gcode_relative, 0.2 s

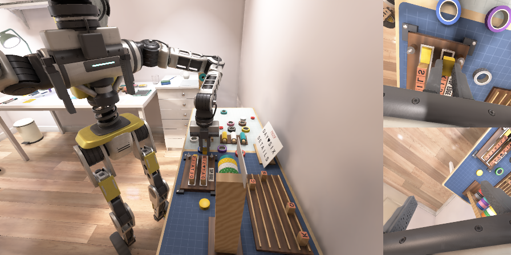R 387 -115 410, 0 0 -100, 0 100 0, 110. L 367 213 78, 0 -1 -100, 78 62 0, 17. Base. Camera 755 -224 526, -63 59 -51, 71 70 -5

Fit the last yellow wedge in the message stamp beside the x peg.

T2 G91 G1 X0.2 Y-0.6 Z-0.2 A0.5 B0.2 C-0.1 S0.0
